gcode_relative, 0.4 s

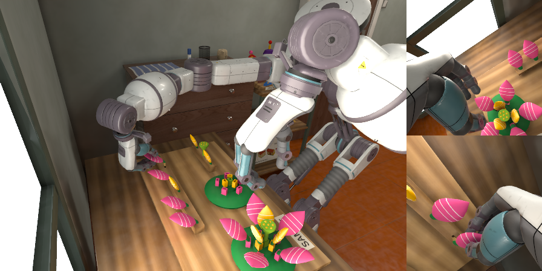R 844 -64 96, -74 -41 -54, 59 -2 -80, 9, tips 22 41 153, 34 70 154, 9 71 154. L 726 385 316, -33 1 -94, -94 4 33, 40, tips 21 -28 154, 34 -88 155, 9 -88 154. Base. Camera 1037 692 633, -40 -76 -50, -89 46 2

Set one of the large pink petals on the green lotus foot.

T1 G91 G1 X0.2 Y-0.1 Z4.4 A0.0 B0.0 C0.0 S5.9
T2 G91 G1 X0.0 Y0.0 Z0.0 A0.0 B0.0 C0.0 S40.5
